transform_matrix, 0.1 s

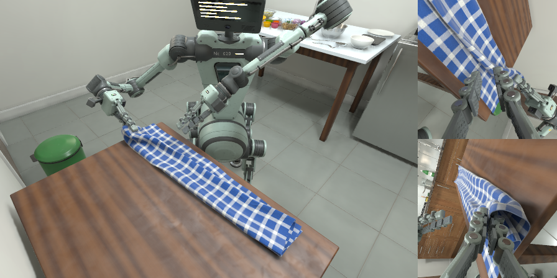R 470 -355 812, 65 66 -37, -10 -41 -90, 2. L 495 -164 846, 31 -73 -61, 24 -56 79, 21. Camera 1164 -86 1339, -77 1 -63, -1 100 2
right matrix: 0.754 -0.098 0.649 0.470 -0.624 -0.414 0.663 -0.355 0.204 -0.905 -0.374 0.812; gripper: 0.002
left matrix: 0.920 0.240 0.309 0.495 0.391 -0.558 -0.732 -0.164 -0.003 0.794 -0.607 0.846; gripper: 0.021

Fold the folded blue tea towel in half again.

right matrix: 0.754 -0.098 0.649 0.470 -0.624 -0.415 0.662 -0.356 0.204 -0.905 -0.374 0.812; gripper: 0.005
left matrix: 0.848 0.340 0.407 0.511 0.530 -0.539 -0.654 -0.135 -0.003 0.771 -0.637 0.851; gripper: 0.024
